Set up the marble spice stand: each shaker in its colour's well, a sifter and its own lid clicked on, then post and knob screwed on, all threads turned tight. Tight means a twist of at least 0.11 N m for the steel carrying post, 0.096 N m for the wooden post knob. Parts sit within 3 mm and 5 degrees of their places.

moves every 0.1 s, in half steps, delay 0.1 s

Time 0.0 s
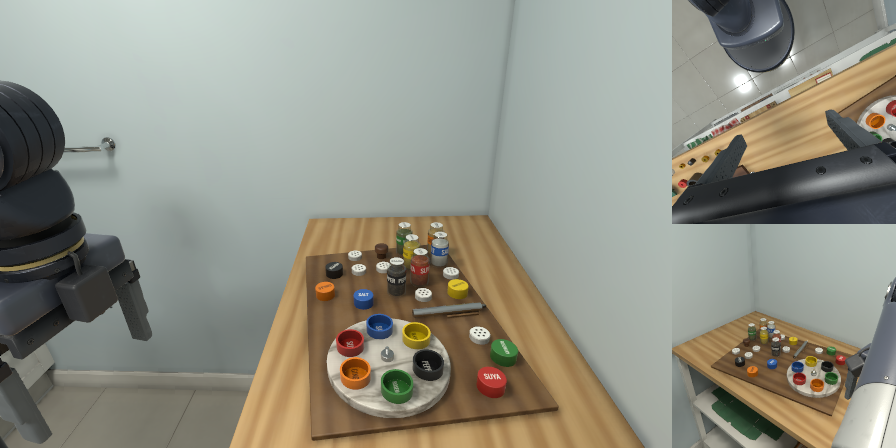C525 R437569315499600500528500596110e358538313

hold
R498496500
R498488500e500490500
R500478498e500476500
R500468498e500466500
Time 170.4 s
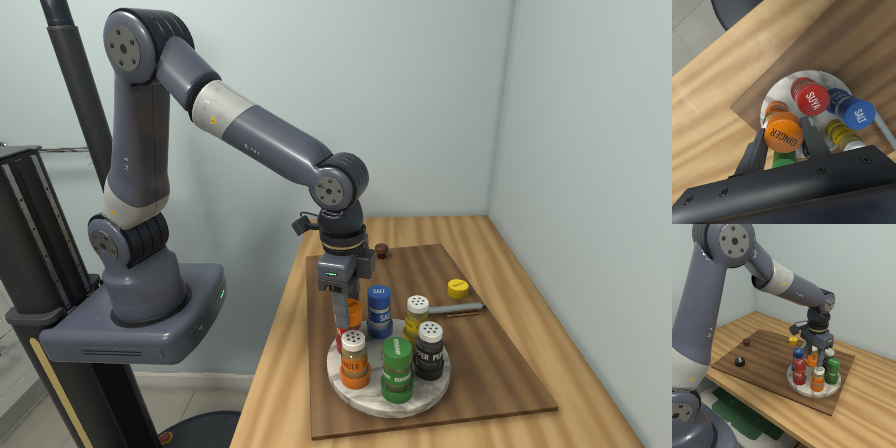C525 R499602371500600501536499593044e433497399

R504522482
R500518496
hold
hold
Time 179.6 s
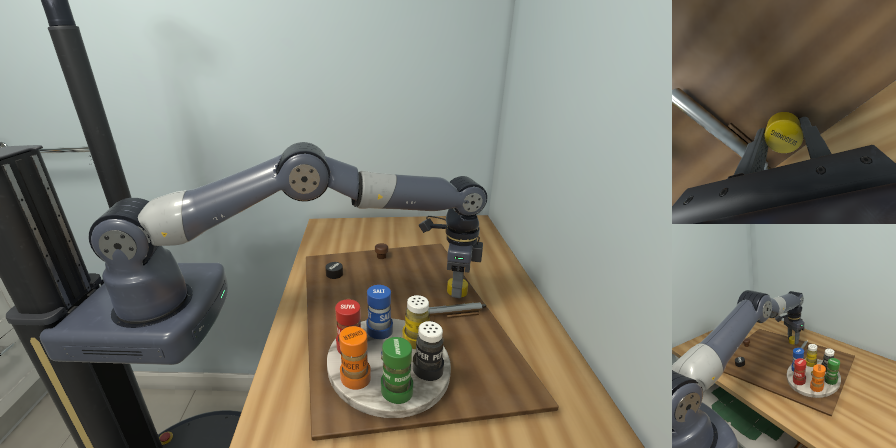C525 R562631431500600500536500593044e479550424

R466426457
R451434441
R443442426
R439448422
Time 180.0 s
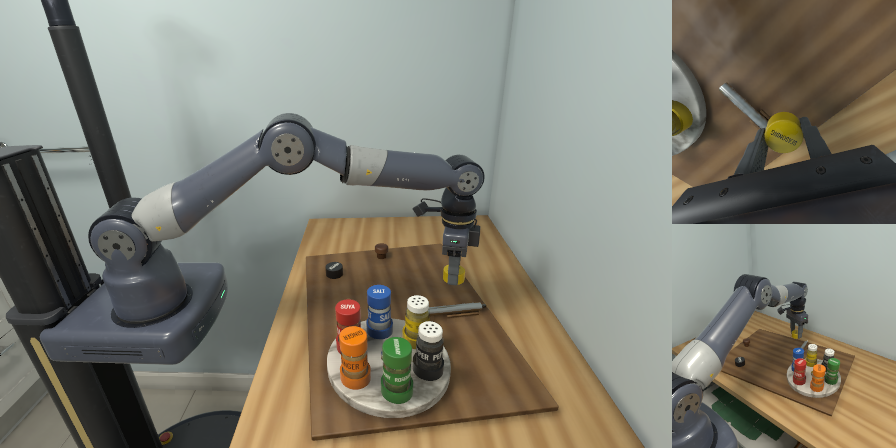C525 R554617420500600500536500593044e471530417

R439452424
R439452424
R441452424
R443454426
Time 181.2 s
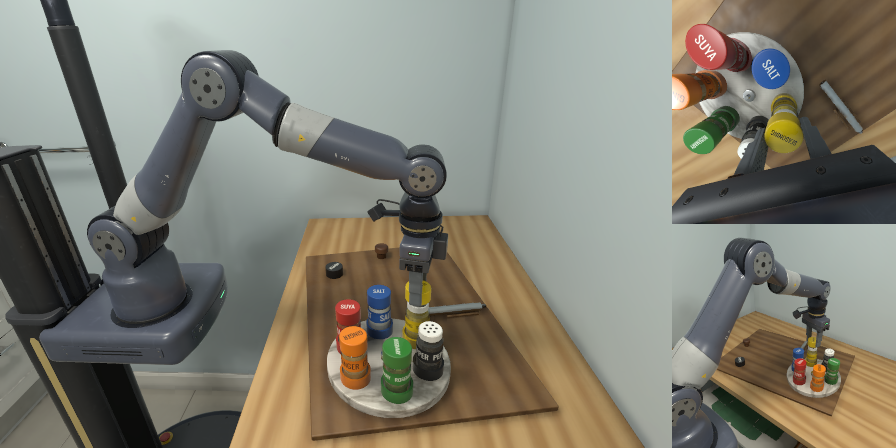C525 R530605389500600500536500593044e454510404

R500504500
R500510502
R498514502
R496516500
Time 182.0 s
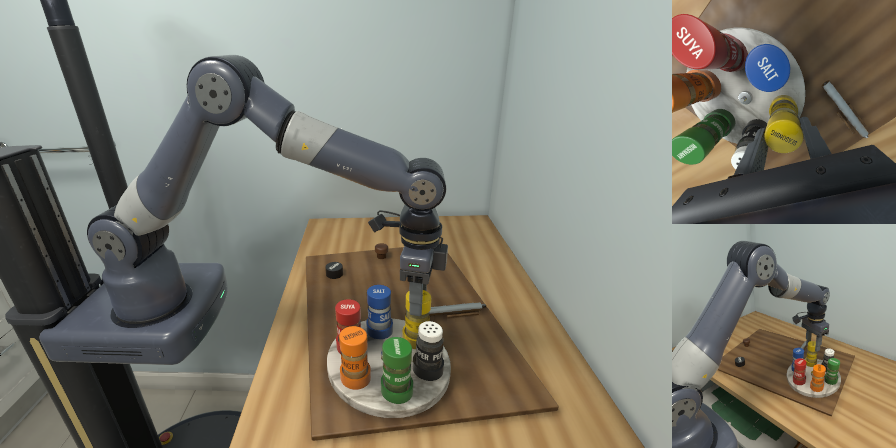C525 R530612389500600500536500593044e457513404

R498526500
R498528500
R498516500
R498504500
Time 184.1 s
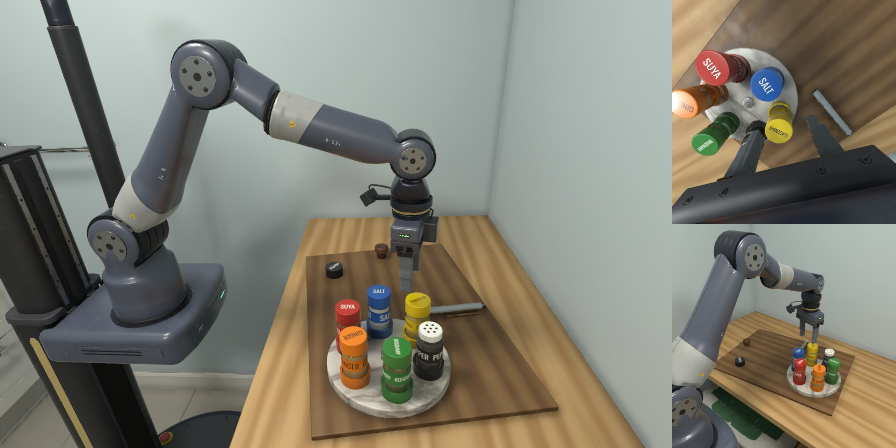C525 R525599398500600500536500593061e448505409

R445518591
R445520591
R443520591
R443520593
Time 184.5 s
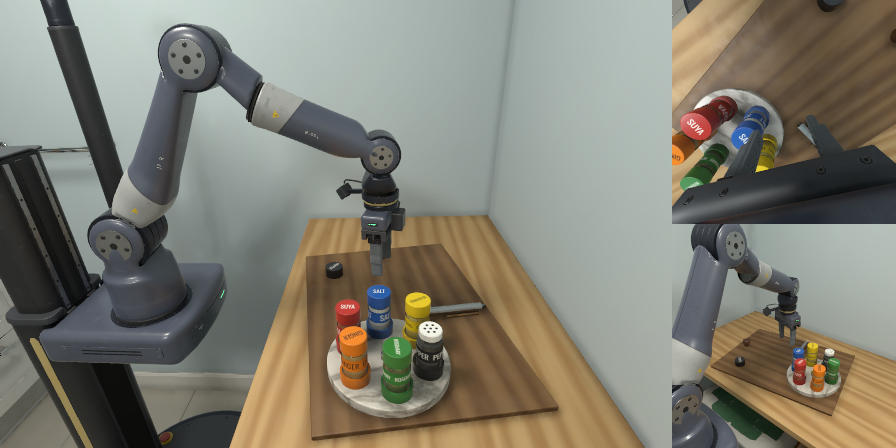C525 R513604419500600499536501593061e441499418

R445520591
R445520593
R445520591
R445520591
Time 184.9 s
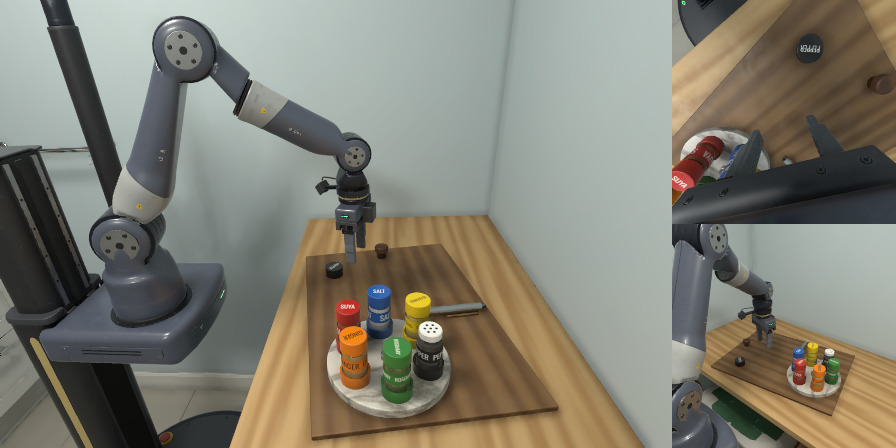C525 R502608439500600499536501593061e436497426

R446520587
R450522582
R462530561
R477546536
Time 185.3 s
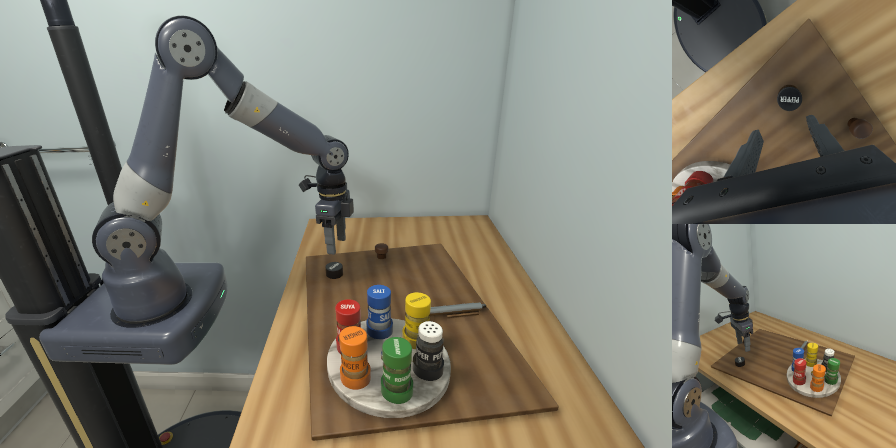C525 R491614456500600499536501593061e434497434

R488552517
R496548504
R500530498
R500512498
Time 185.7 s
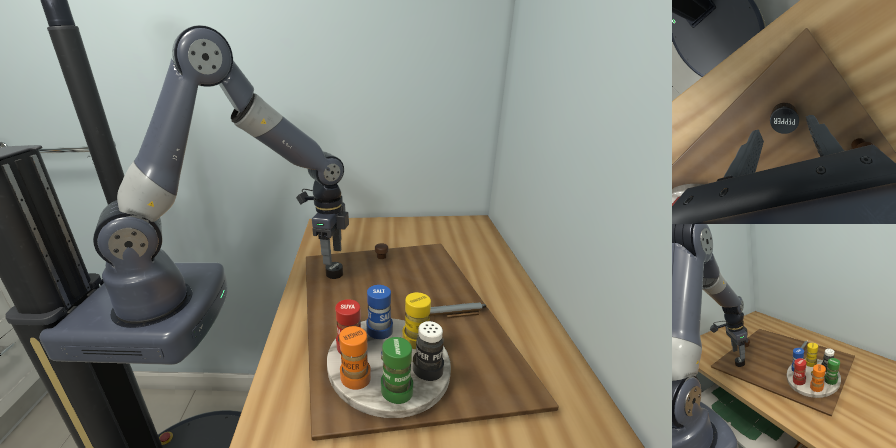C525 R490624459500600499536501593061e439501437

hold
hold
R498512498
R498526498
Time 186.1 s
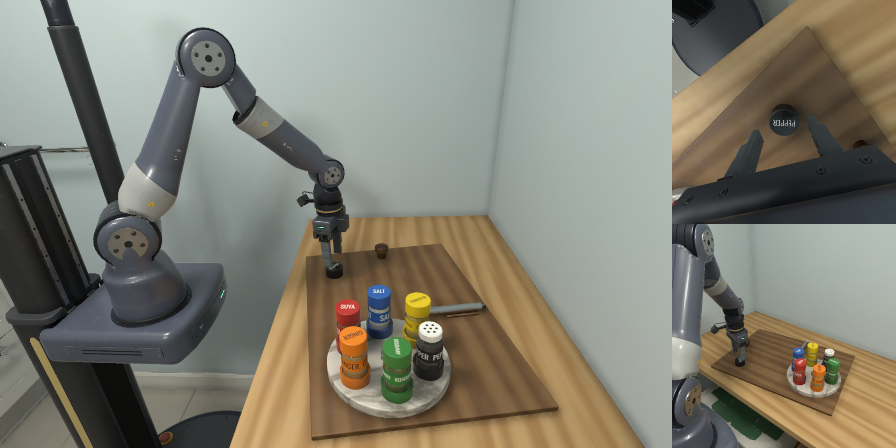C525 R490625459500600499536501593061e440501437

R500534498502500500500
R500536498
R498532498
R498524498
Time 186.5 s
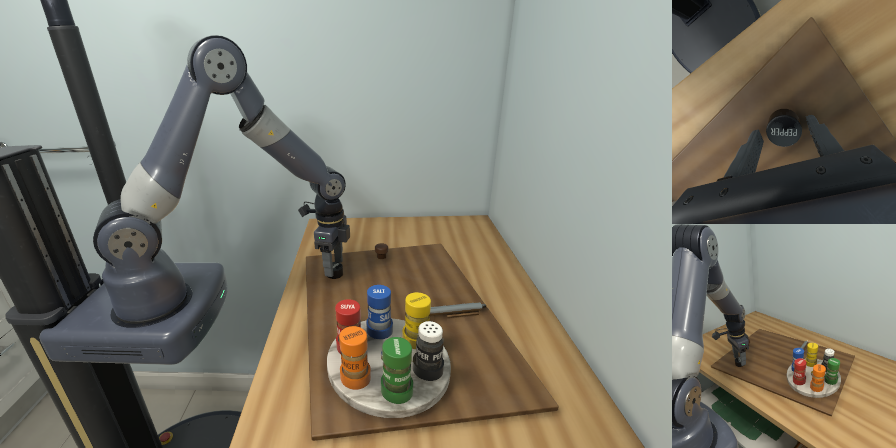C525 R490633459500600500536500593061e445505439

R498512498
hold
hold
hold
R498498498500500500470
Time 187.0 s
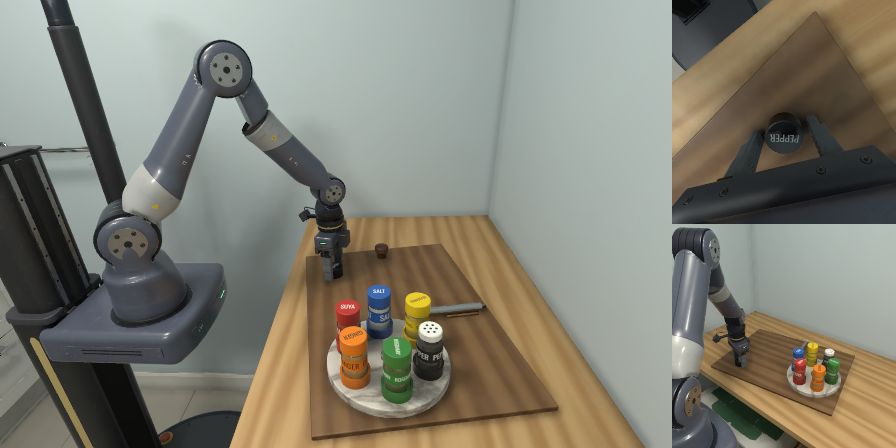C525 R490635459500600500536500593061e446506440

hold
hold
hold
hold
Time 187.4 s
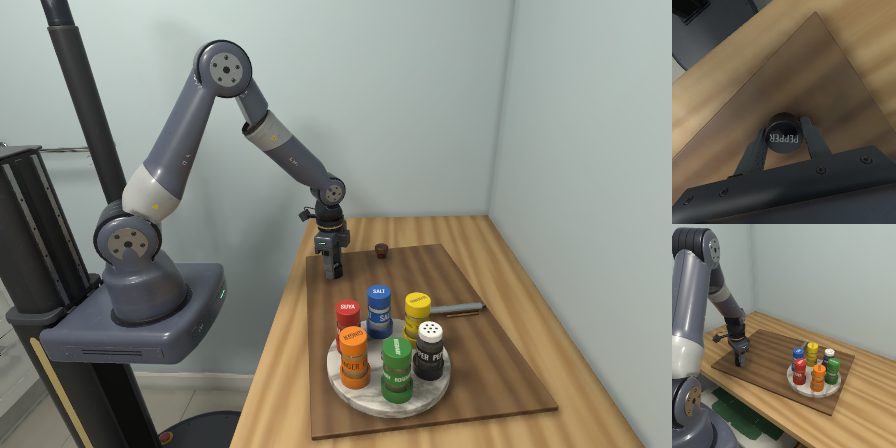C525 R490635459500600500536500593045e446506440

hold
R498488498
R498470498
R503446492
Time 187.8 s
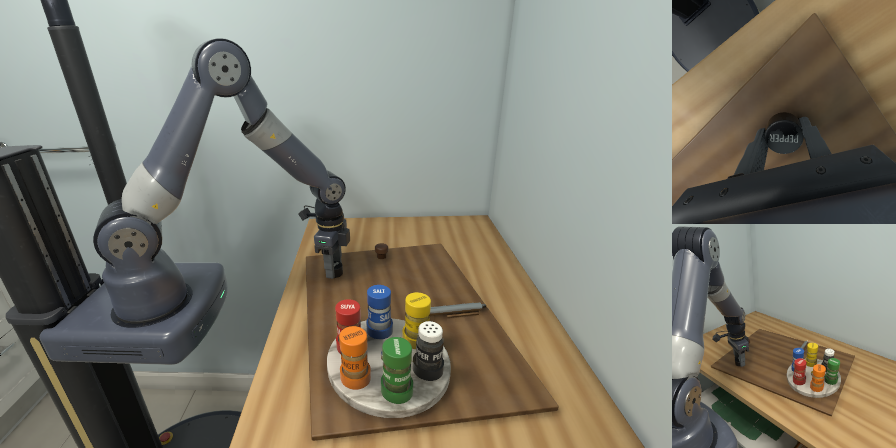C525 R490632459500600500536500593044e444504439

R506424482
R513412465
R521416448
R531430431
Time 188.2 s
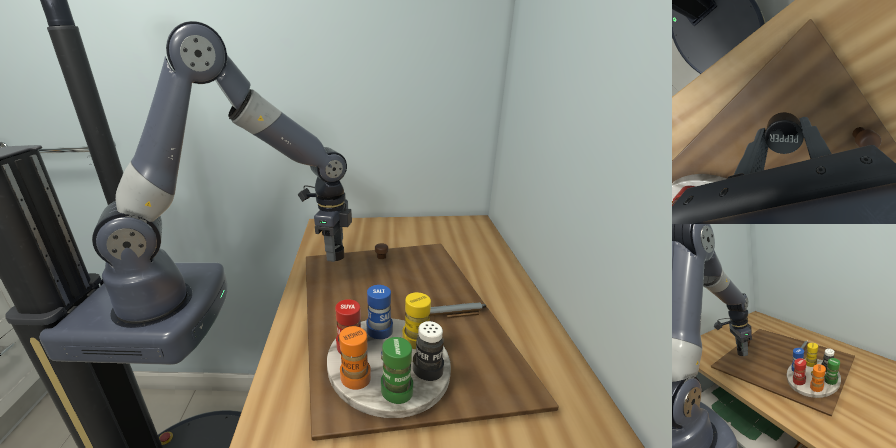C525 R493614452500600500536500593044e435497431

R536448417
R541466409
R543478408
R545484406
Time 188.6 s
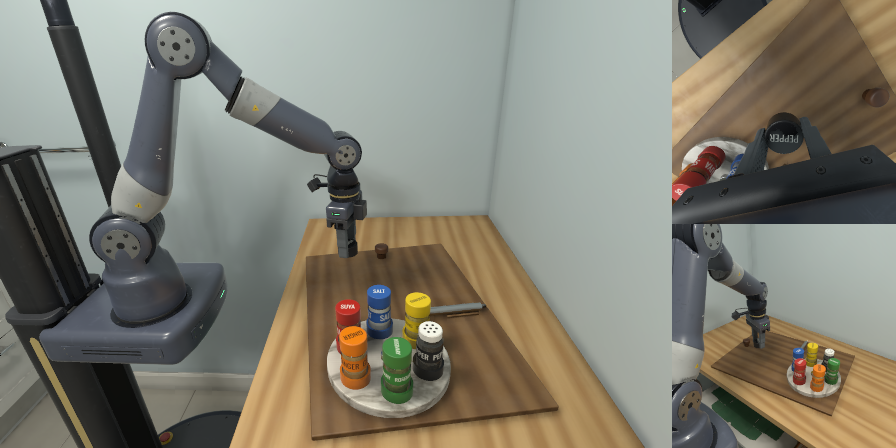C525 R502606433500600501536499593044e435496423

R543486404
R543488404
R543486402498500498500
R543486404
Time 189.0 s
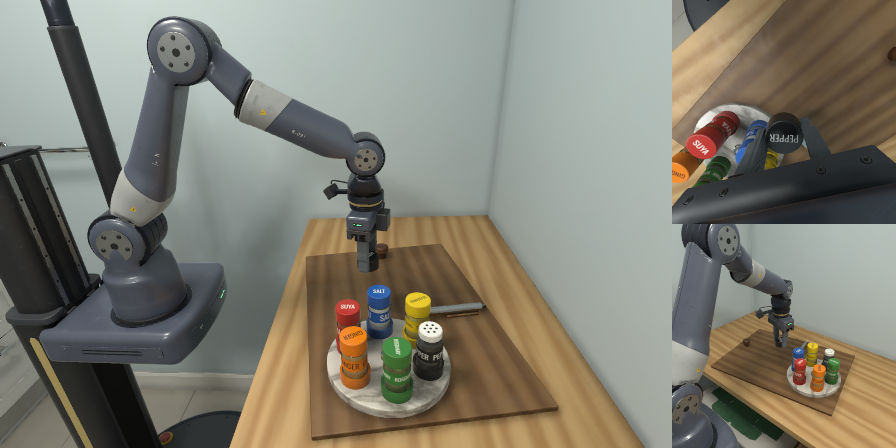C525 R512603412500600501536499593044e440499415

R543486404
R543486406
R543486406498500500500
R543486406
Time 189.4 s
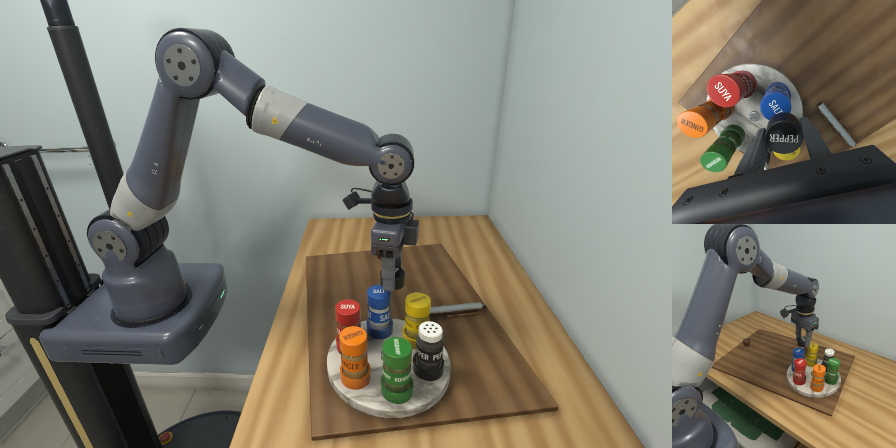C525 R522600391500600500536500593044e447504406

R543486408
R536494419
R528510436
R518524457
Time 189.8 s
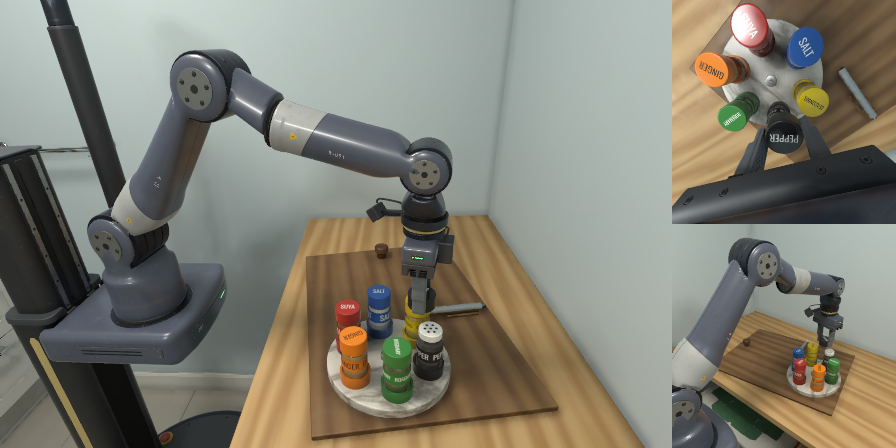C525 R530600374500600500536500593044e454512397

R508532479
R501524492
R498510498
hold
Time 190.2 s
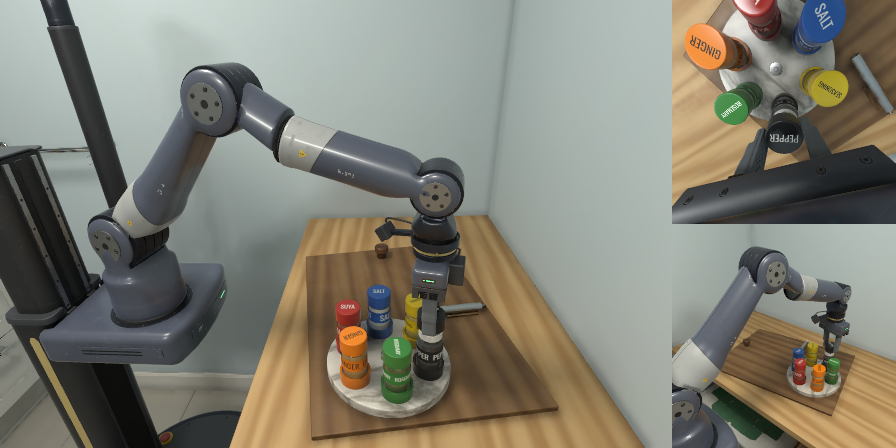C525 R531605371500600500536500593044e456515396

R498500502
hold
R498500502
R498504502
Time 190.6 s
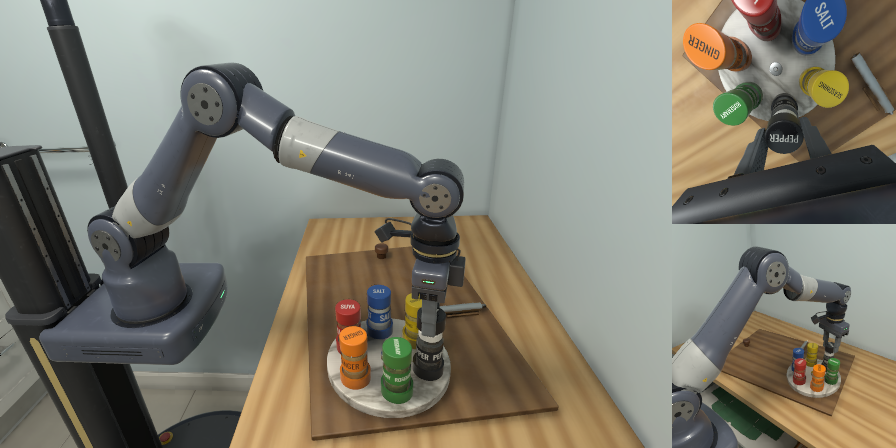C525 R531605371500600500536500593044e456515396

R498512502
R498516502
R498518500
R498522500
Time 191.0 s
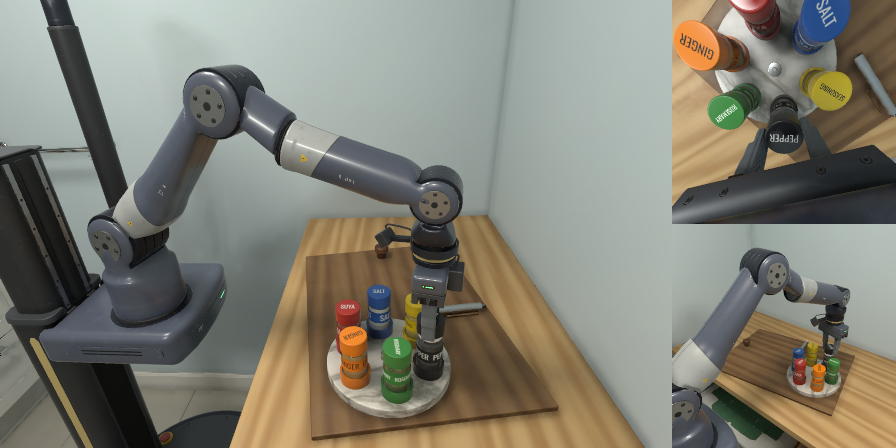C525 R531609371500600500536500593044e457516396

R498528500
R498530500
R498524500
R498528500
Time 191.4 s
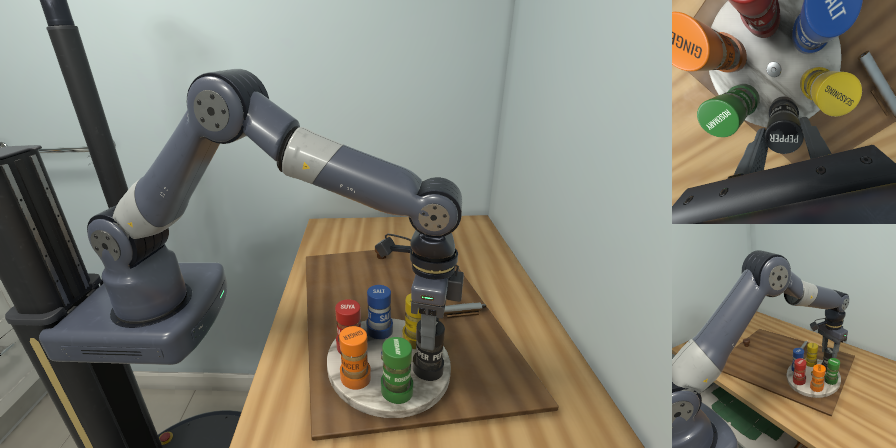C525 R531612371501600500536500593045e459517395

R498522500
R498508500
R498500500
R496498500
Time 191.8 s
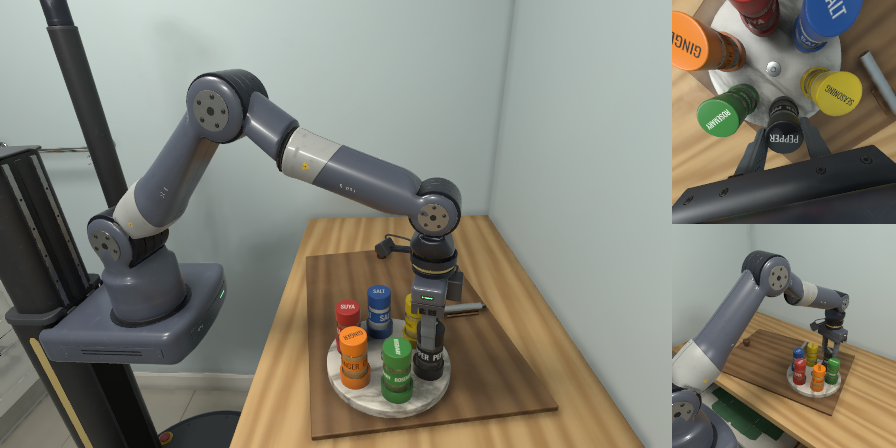C525 R532612371500600500536500593044e458517395

hold
hold
R498498500500500502510
hold
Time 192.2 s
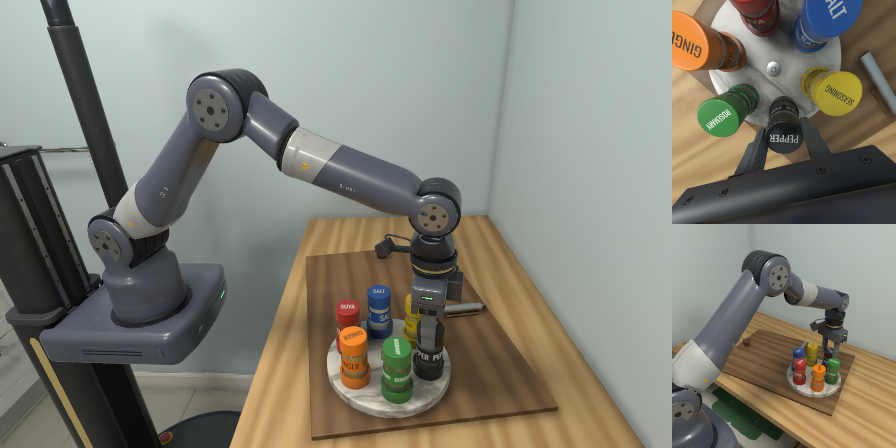C525 R532612371500600500536500593048e458517395

hold
hold
R496492500
R496482500
R498470500
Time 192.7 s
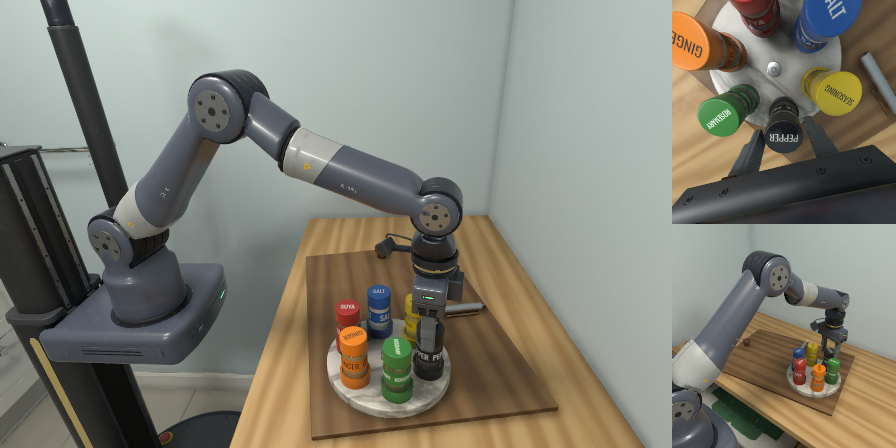C525 R531611371500600500536500593054e458516395

R498460500
R498460502
R498468500
R498480500
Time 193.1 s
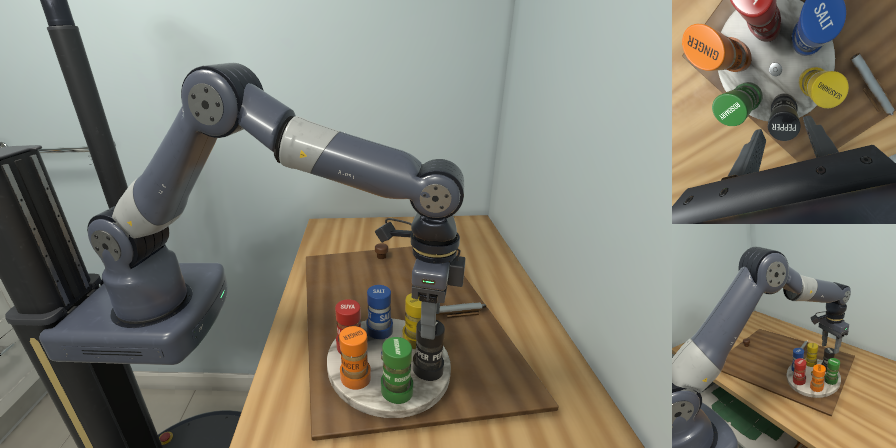C525 R531604371500600500536500593054e456514396

hold
hold
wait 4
R498500502
hold
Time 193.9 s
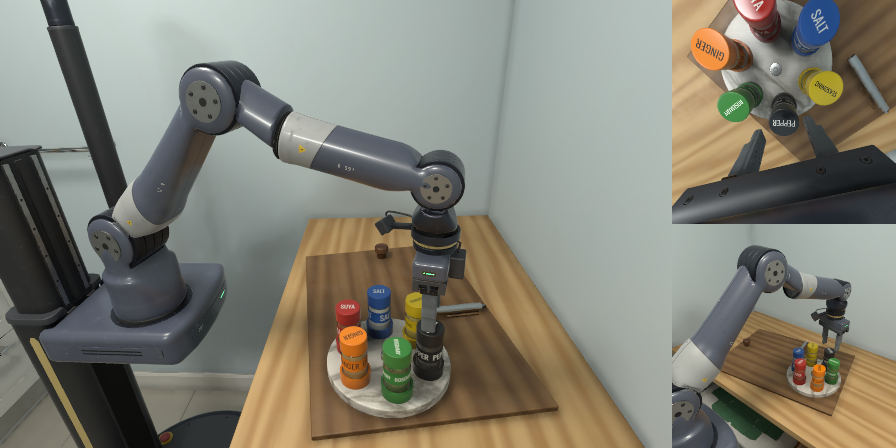C525 R532602371500600500536500593054e456514396

hold
hold
B500504500
B500517500
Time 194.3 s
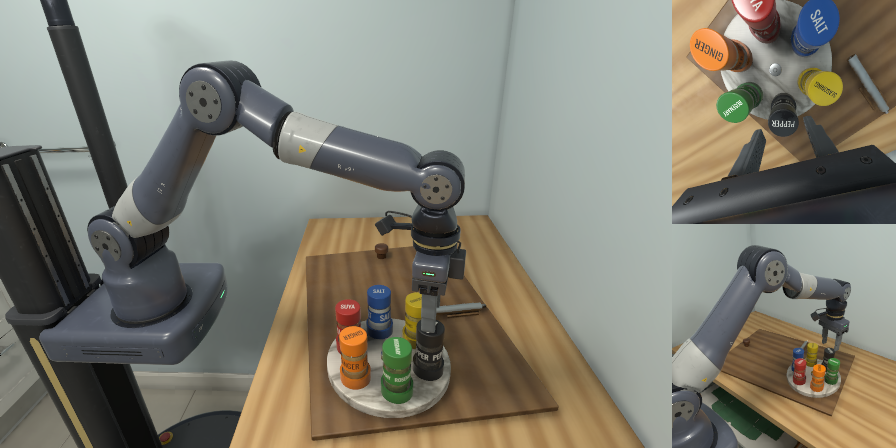C525 R532603372500600500536500593054e456514397

R498498502 B500533500
B500545501
B500547501
B500542501
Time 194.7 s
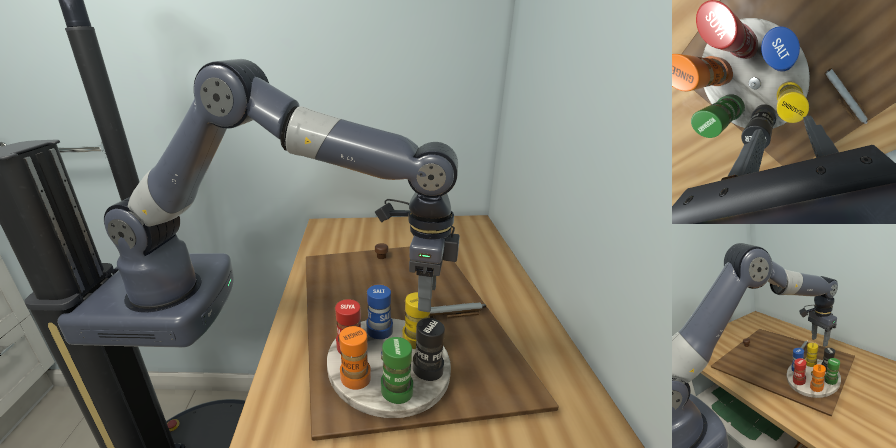C525 R533602389500600500535500593054e458514414

B500527500
B500511500
hold
hold
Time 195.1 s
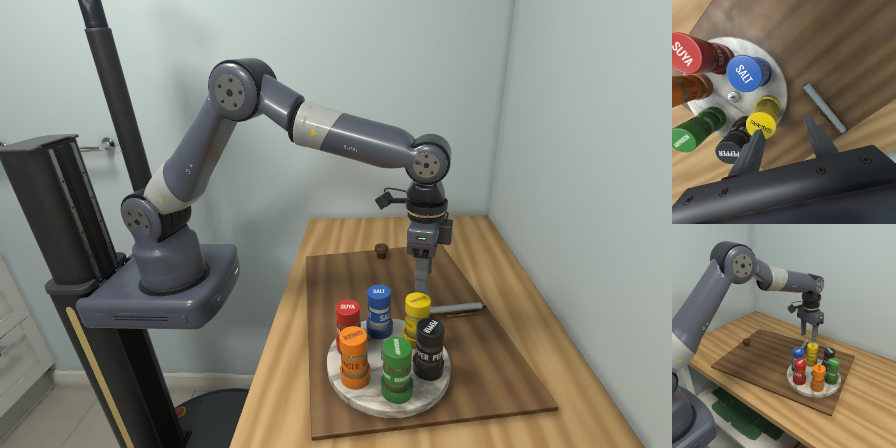C525 R534602396500600500536500593054e458514421

hold
hold
hold
hold
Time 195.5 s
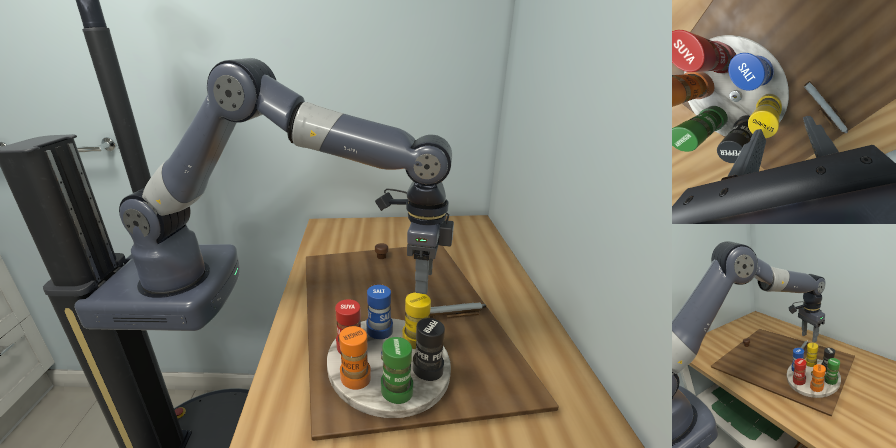C525 R534603396500600500535500593054e458514421

R498498500500502500475
R498492500500512500500
R500488502500522500500
R502488502500526500500
R504494504500528500500
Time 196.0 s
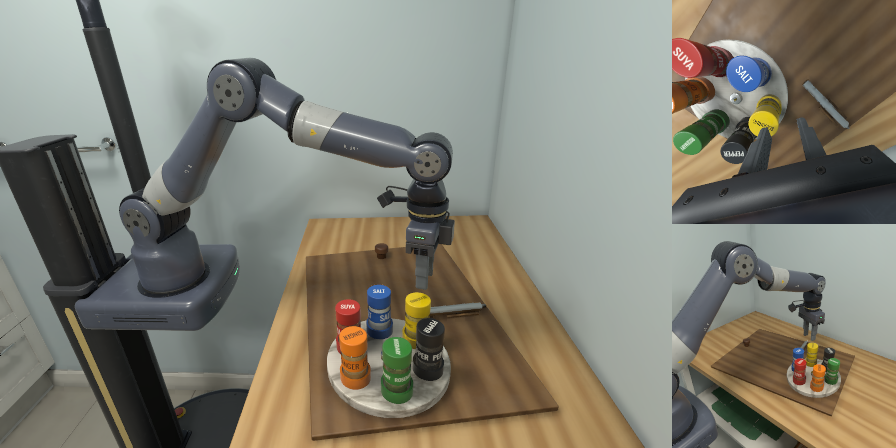C525 R534601396500600500546500589030e458514421

R509502507500532498500
R515508511500540498500
R523516516502554500500
R530524521502568500500
